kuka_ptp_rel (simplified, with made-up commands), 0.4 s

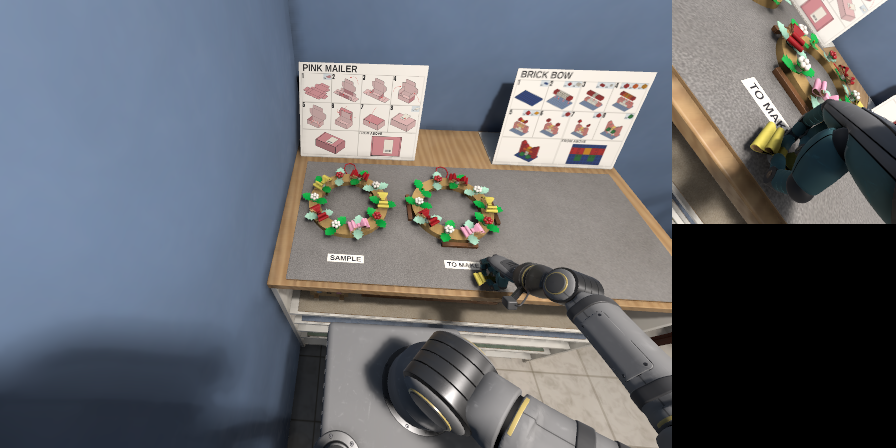R joints 133 64 83 135 -58 33 -27, 310 -206 873, 0 0 -100, 98 22 0, 2, tips 15 28 90, 15 49 91, 6 37 58. Torso joints 542. Base. Camera 11 162 1504, 58 3 -81, 6 -100 0

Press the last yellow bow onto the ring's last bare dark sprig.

PTP_REL {A1 -17.33, A2 0.35, A3 4.09, A4 -10.20, A5 3.65, A6 6.41, A7 1.35}
GRIP(0.4)
SET_middle({middle_x 0.0, middle_y 0.0, middle_z -1.5})
